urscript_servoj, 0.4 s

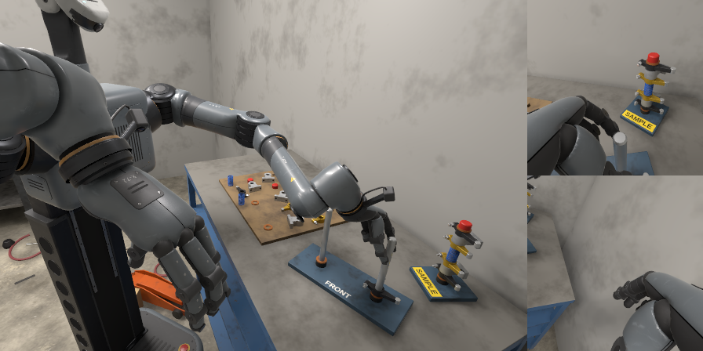R joints 58 88 -32 105 -98 79 -146, 548 -258 331, 0 0 -100, 100 0 0, 96, tips 17 -13 122, 29 106 123, 6 107 125, -18 107 121. L joints 76 30 -74 63 43 -85 147, 781 141 157, 49 -17 -85, -11 -98 13, 22, tips 17 -20 123, 26 -72 124, 6 -44 73, -13 -41 65. Torso joints 688. Base. Camera 743 -440 586, -38 81 -44, 90 44 3
servoj([1.0105, 1.5334, -0.5555, 1.8398, -1.7085, 1.3796, -2.5552]) # right
rq_move(0) # right
set_thumb([0.017, -0.013, 0.122]) # right
set_index([0.029, 0.106, 0.123]) # right
set_middle([0.006, 0.107, 0.125]) # right
set_ring([-0.018, 0.107, 0.121]) # right
servoj([1.3253, 0.5250, -1.2890, 1.1040, 0.7529, -1.4919, 2.5738]) # left
rq_move(197) # left
set_thumb([0.017, -0.020, 0.123]) # left
set_index([0.026, -0.072, 0.124]) # left
set_middle([0.006, -0.044, 0.073]) # left
set_ring([-0.013, -0.041, 0.065]) # left
set_torso([0.688])
set_base([0.000, 0.000, 0.0000])

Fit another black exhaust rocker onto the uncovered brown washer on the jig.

servoj([1.0172, 1.5279, -0.5573, 1.8412, -1.7132, 1.3861, -2.5506]) # right
servoj([1.3508, 0.6963, -1.2088, 1.2991, 0.7986, -1.5308, 2.4312]) # left
rq_move(196) # left
set_thumb([0.017, -0.019, 0.123]) # left
set_index([0.026, -0.073, 0.124]) # left
set_middle([0.006, -0.044, 0.075]) # left
set_ring([-0.013, -0.040, 0.066]) # left
set_base([0.000, 0.000, -0.0004])
